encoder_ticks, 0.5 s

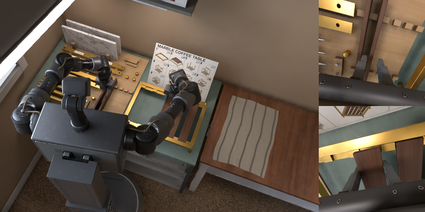R joints 76 31 -118 61 -48 9 -44, 598 -339 86, 5 12 -99, -19 -97 -13, 49. L joints 79 0 -118 60 -61 4 -37, 566 72 111, 0 1 -100, -20 -98 -1, 26. Torso joints 870. Base. Camera -461 -336 1849, 49 3 -87, 16 -99 5
2918,2402,710,2741,1508,2154,1550,49,2949,2048,703,2735,1359,2090,1624,26,870,0,0,2048

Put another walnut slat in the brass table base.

2904,2395,707,2724,1519,2156,1541,39,2883,2019,672,2633,1410,2099,1576,26,871,0,0,2048
